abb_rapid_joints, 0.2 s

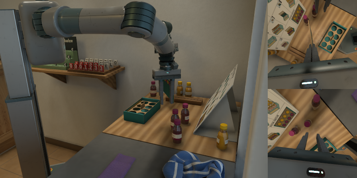R joints 94 52 -118 104 -94 67 -27, 576 -342 140, 0 -2 -100, -99 17 0, 38. L joints 90 0 -100 62 104 -68 -39, 682 -145 228, -3 -27 -96, -99 14 -1, 2. Torso joints 771. Base. Camera 108 -1287 561, 29 90 -32, 95 -31 -4
T_ROB_R: MoveAbsJ [94.3,51.6,-117.8,104.0,-94.4,66.6,-27.4], vmax, fine, tool0;
T_ROB_R: g_MoveTo 37.7;
T_ROB_L: MoveAbsJ [89.9,-0.4,-100.0,61.7,104.2,-68.3,-39.1], vmax, fine, tool0;
T_ROB_L: g_MoveTo 1.7;
Set_torso [770.8];
Set_base [0.0,0.0,0.0];

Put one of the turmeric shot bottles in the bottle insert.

T_ROB_R: MoveAbsJ [96.3,51.9,-120.4,98.6,-97.7,70.8,-45.6], vmax, fine, tool0;
T_ROB_R: g_MoveTo 42.7;
T_ROB_L: MoveAbsJ [89.8,-2.0,-98.6,68.1,104.4,-72.3,-51.4], vmax, fine, tool0;
T_ROB_L: g_MoveTo 0.0;
Set_base [0.1,0.1,0.0];
